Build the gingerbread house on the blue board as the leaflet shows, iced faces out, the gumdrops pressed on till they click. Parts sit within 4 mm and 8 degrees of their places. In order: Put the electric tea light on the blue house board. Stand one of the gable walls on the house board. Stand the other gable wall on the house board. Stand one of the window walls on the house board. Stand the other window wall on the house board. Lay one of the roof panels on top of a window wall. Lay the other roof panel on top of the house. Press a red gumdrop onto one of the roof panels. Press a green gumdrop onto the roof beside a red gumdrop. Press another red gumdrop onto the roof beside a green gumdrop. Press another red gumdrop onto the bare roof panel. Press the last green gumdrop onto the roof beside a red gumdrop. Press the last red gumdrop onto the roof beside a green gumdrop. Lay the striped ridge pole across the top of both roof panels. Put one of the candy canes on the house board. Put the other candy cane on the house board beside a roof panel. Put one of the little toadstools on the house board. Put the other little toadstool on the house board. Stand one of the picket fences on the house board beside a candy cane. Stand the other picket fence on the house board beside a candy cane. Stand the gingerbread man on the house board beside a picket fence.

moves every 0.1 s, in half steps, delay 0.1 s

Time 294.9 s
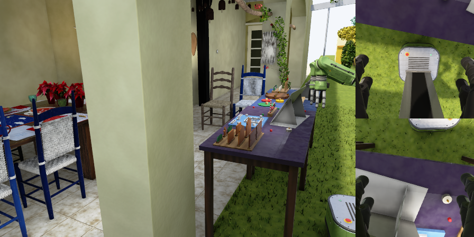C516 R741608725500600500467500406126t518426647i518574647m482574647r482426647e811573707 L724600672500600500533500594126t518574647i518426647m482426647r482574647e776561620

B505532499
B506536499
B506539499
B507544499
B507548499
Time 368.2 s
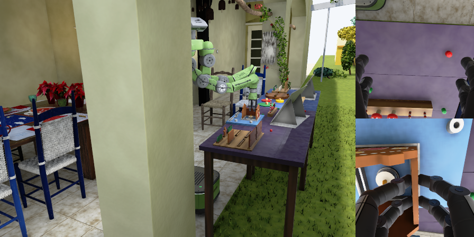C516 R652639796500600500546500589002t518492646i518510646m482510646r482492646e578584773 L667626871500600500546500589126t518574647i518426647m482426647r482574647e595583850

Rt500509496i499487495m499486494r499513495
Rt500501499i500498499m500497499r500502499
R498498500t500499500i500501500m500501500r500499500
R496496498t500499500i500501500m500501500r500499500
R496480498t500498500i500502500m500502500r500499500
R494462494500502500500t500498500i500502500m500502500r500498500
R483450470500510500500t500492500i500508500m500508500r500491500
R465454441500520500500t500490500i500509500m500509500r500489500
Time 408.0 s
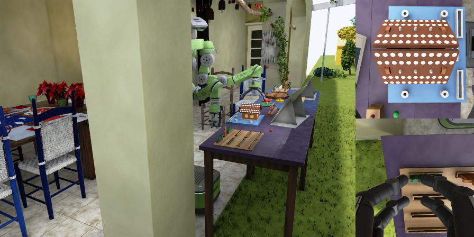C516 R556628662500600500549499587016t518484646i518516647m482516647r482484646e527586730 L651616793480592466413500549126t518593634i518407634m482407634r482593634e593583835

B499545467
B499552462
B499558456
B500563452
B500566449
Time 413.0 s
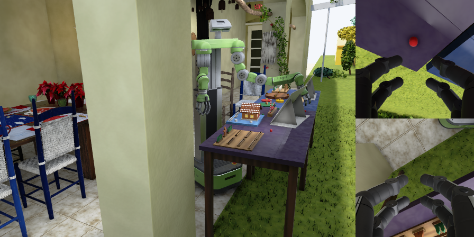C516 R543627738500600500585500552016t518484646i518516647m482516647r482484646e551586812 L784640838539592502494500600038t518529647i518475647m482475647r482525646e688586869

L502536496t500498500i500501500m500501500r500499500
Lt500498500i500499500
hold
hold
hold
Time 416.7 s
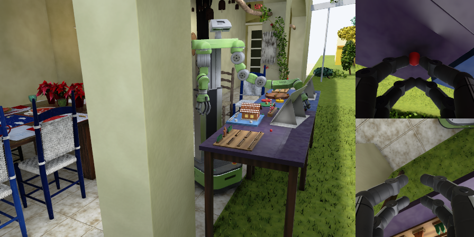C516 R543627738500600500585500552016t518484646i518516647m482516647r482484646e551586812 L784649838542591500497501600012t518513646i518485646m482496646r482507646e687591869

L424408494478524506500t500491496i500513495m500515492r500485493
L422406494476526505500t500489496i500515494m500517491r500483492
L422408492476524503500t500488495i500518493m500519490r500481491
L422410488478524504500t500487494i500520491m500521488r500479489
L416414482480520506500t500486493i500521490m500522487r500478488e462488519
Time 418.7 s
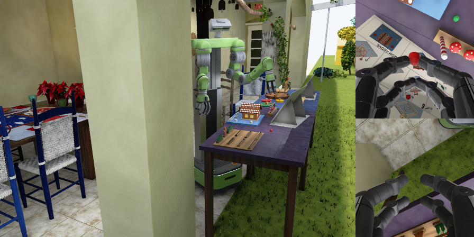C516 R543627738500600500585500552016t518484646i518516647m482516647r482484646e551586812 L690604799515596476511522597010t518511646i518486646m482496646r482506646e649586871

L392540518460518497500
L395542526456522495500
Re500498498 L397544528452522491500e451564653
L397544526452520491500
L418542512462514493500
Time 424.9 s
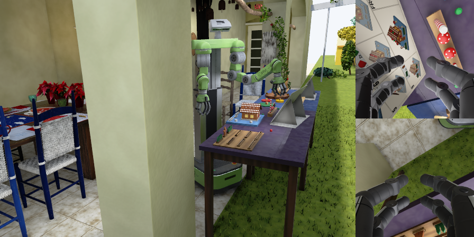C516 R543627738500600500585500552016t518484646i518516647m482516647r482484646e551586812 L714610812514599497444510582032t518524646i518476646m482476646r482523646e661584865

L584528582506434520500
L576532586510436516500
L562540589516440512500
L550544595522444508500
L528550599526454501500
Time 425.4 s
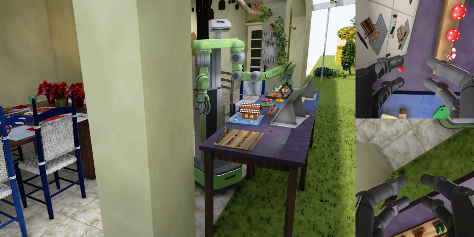C516 R543627738500600500585500552016t518484646i518516647m482516647r482484646e551586812 L734618833495600506408493537032t518524646i518476646m482476646r482523646e675578868

L510554602530462493500
L490558600532472489500
L478560598534480487500
L474562593532484485500
L476566583530486485500
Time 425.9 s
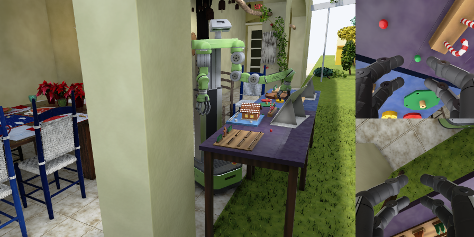C516 R543627739500600500585500552016t518484646i518516647m482516647r482484646e551586812 L736633859493595529400492503032t518524646i518476646m482476646r482523646e673587874

L485564556520490490500
L491554528510496494500
L498532510
L498512504502500500500
Le496448502
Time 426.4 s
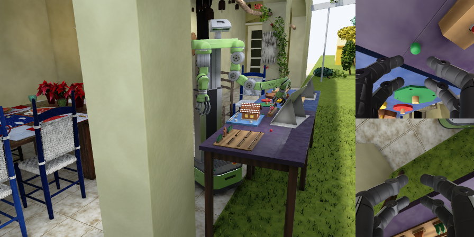C516 R543627738500600500585500552016t518484646i518516647m482516647r482484646e551586812 L733647872497590543400499495032t518524646i518476646m482476646r482523646e666599878

hold
hold
Le494450502
L498498502
hold
hold
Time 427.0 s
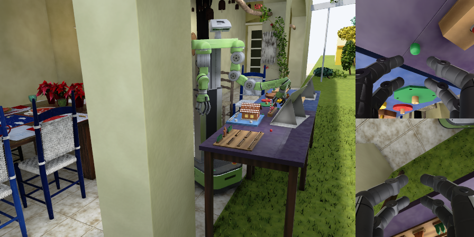C516 R543627738500600500585500552016t518484646i518516647m482516647r482484646e551586812 L733647872497590543400499495032t518524646i518476646m482476646r482523646e666599878

Le494450502
Le494450502
Le494450502
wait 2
L498512504498500498500t500496500i500505500m500505500r500496500
L498526506
L498532506r500496500
L500528504t500496500i500505500m500505500r500496500
L498518502i500504500m500505500r500496500
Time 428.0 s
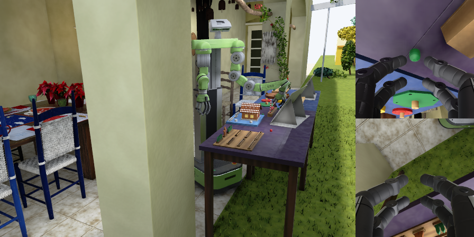C516 R543627738500600500585500552016t518484646i518516647m482516647r482484646e551586812 L733652872497591542400500495023t518520646i518481646m482481646r482519646e665602879

L498506502500502498500t500496500i500504500r500496500
Lt500496500i500504500m500505500r500496500
Lt500496500i500504500m500505500r500496500
Lt500496500i500505500m500505500r500496500
Lt500501500i500499500m500505500r500496500
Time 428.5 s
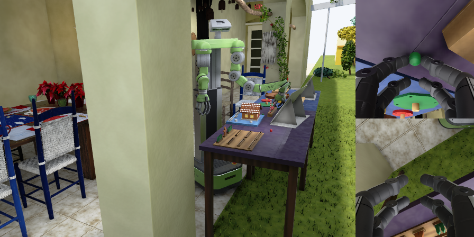C516 R543627738500600500585500552016t518484646i518516647m482516647r482484646e551586812 L733653872499591542400501496014t518515646i518485647m482488647r482514646e664603879

Lm500505500r500496500
Lm500505500r500496500
Lm500505500r500496500
Lr500496500
Lr500495500
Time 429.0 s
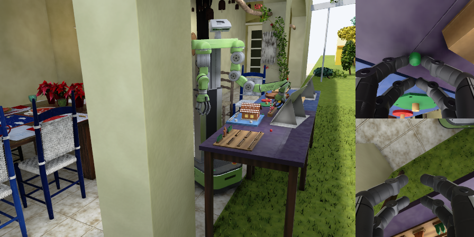C516 R543627738500600500585500552016t518484646i518516647m482516647r482484646e551586812 L733653872499591542400501496016t518516646i518484646m482494647r482509647e664603879

Lt500498499i500504499m500505498r500496498
Lt500492497i500513495m500514493r500488494
Lt500486495i500521491m500522488r500480489
Lt500485494i500521490m500523487r500479488
L500500502t500488495i500518492m500520489r500481490
Lt500487494i500520491m500521487r500479488
hold
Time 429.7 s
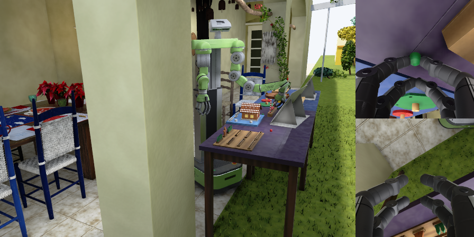C516 R543627738500600500585500552016t518484646i518516647m482516647r482484646e551586812 L733653872499591542400500496011t518513646i518487645m482496646r482507646e664603879

hold
L500478500494502500500
L502456494484504496500
L506440484462514489500
L507436476442524485500
L509432470432530479500
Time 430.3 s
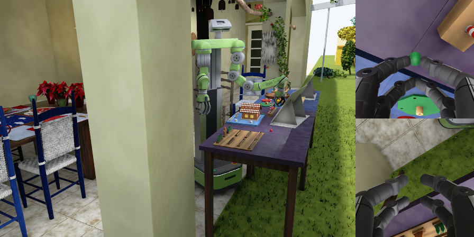C516 R543627738500600500585500552016t518484646i518516647m482516647r482484646e551586812 L734645869506597525400505502010t518513646i518487645m482496646r482507646e662602881

L507434464431530474500
L497434448437534473500
L486434430445540473500
L470440413462540477500
L458448405478538484500
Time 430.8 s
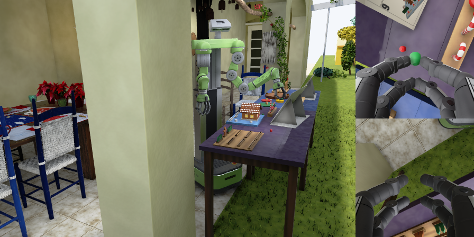C516 R543627739500600500585500552016t518484646i518516647m482516647r482484646e551586812 L734628854526591468409534523010t518513646i518487645m482496646r482507646e653608888

L448458401492536488500e488492490
L442464399502534492500
L438468401510532496500
L436472401514532498500
L438472401516532500500
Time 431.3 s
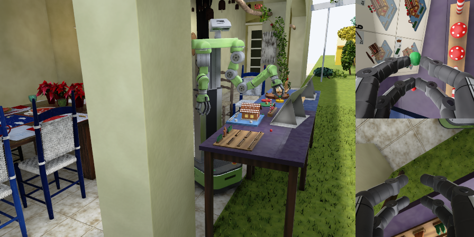C516 R543627738500600500585500552016t518484646i518516647m482516647r482484646e551585812 L720618828522589460422541548010t518513646i518487645m482496646r482507646e651607885

L436474401516534500500t500489495i500516493m500518490r500483491
L434474403514534500500t500487494i500518492m500520488r500480489
L430476406512536498500t500489495i500516493m500518490r500482491
L422478412508538498500t500490496i500514494m500516491r500485492
L412484422502542496500t500489495i500516493m500518490r500482491
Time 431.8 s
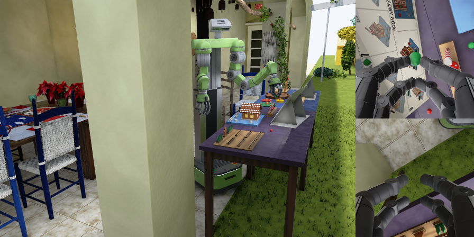C516 R543627738500600500585500552016t518484646i518516647m482516647r482484646e551585812 L705612805513594468439533572011t518513646i518487645m482496646r482507646e655598872

Re500502498 L399494444494546490500t500487494i500518492m500520488r500480489e470502495
L393506470486550484500t500486494i500519491m500521488r500479489
L388518504478548480500i500520491m500522488
L389528530471544475500
L393536546469540471500
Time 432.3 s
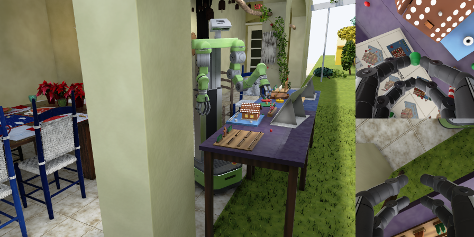C516 R543627738500600500585500552016t518484646i518516647m482516647r482484646e551586812 L676613793510589456481545587010t518513646i518487645m482497646r482507646e646601874

L401538546469536471500
L425540524476526479500
L454538501486514490500
L480526492
Lt500488495i500517493m500519490r500482491
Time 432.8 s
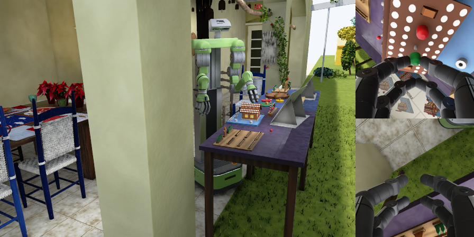C516 R543627739500600500585500552016t518484646i518516647m482516647r482484646e551586812 L656622798513576437511562578010t518513646i518487645m482497646r482507646e636611903

L500502500500500500500t500493497i500510497m500512494r500488495
Lt500495498i500508497m500510495r500491496
hold
hold
hold
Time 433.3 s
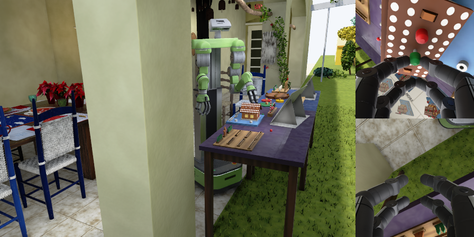C516 R543627738500600500585500552016t518484646i518516647m482516647r482484646e551586812 L656622797513576437511562578012t518514646i518486646m482496646r482508646e636612903

L502500502
hold
hold
L502498502
hold
hold
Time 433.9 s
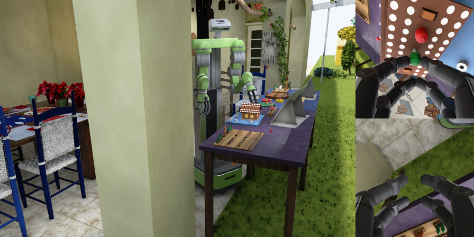C516 R543627738500600500585500552016t518484646i518516647m482516647r482484646e551586812 L656623797513576437511562578012t518514646i518486646m482496646r482508646e636612903

L498500502
L496504500500500498500
L496506498
L496506496
L496508496
L496508496
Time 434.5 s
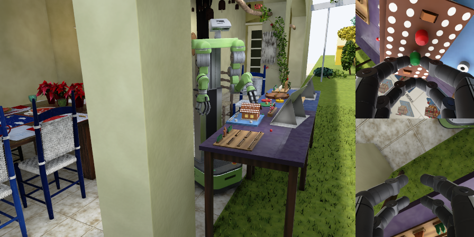C516 R543627738500600500585500552016t518484646i518516647m482516647r482484646e551586812 L656624796514576437511562578012t518514646i518486646m482496646r482508646e636612903

L498506498
hold
hold
Lt500492497i499511496m500513494r500487494
L498504500t500487494i499518492m500519489r500480490
L496506496502500500500t500485493i499520490m500522487r500478488
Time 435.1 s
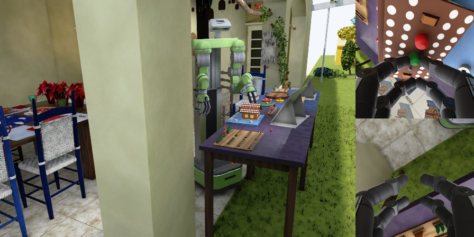C516 R543627738500600500585500552016t518484646i518516647m482516647r482484646e551586812 L655625796514576437511562578012t518514646i518486646m482496646r482507646e636612903

L496510494t500484492i499523489m500524485r500476486
L496512492t500481491i499527486m500528482r500472483
L494514492t501478489i499531483m500532478r500468479
L494518490t501475486i499535479m500536473r500465475
L500500500t501471484i500540474m500540468r500460470
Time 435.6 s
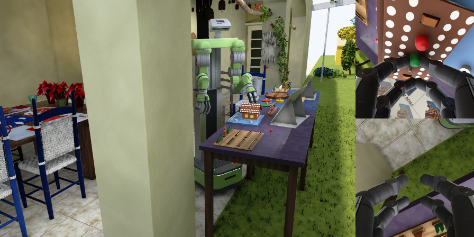C516 R543627739500600500585500552016t518484646i518516647m482516647r482484646e551586812 L655626795514577437511562578010t518513645i518487645m482497646r482506646e636612902

L500500500t500471483i500540473m500540467r500460469
hold
hold
hold
hold
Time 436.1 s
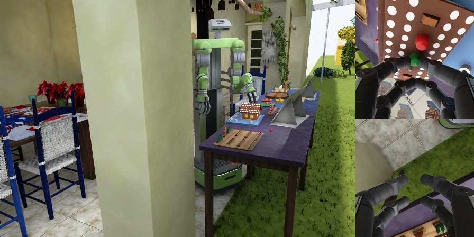C516 R543627738500600500585500552016t518484646i518516647m482516647r482484646e551586812 L655625795514577438511561578009t518512645i518487645m482497646r482506645e636612902

L498506498t501471482i500542471m500541465r500459467
L496510496500498500500
L494514496
L494516492
L494518490
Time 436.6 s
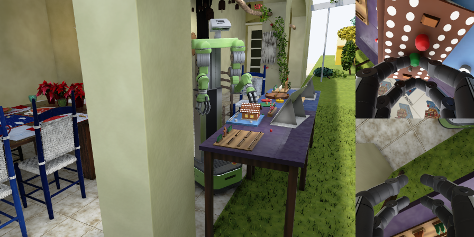C516 R543627739500600500585500552016t518484646i518516647m482516647r482484646e551586812 L655626795514577437511562578009t518512645i518487645m482497646r482506645e636612902

L494520488
L492524486
L492528484
L500502498502500500500
hold
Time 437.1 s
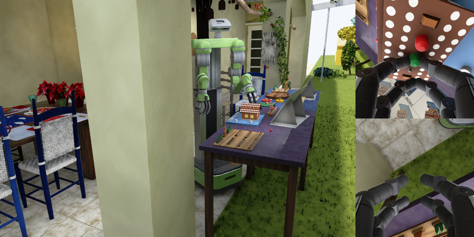C516 R543627739500600499585500552016t518484646i518516647m482516647r482484646e551586812 L655626795514576436511563577009t518512644i518487644m482497646r482506645e637613902

hold
hold
hold
hold
hold
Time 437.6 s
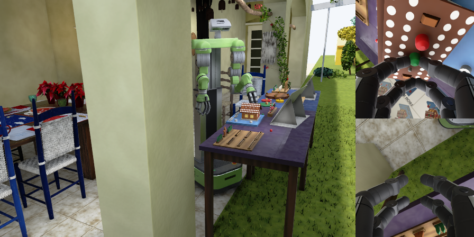C516 R543627739500600500585500552016t518484646i518516647m482516647r482484646e551586812 L655625795514577437511562578009t518512644i518487645m482497646r482506645e636613902

L498504500t500482491i500528486m500528482r500472483
L500502502t500497499i500505499m500505498r500495498
Lt500501500i500499500m500499500r500501500
L500500502t500501500m500499500r500501500
L504492508t500501499i500499499m500499499r500501499
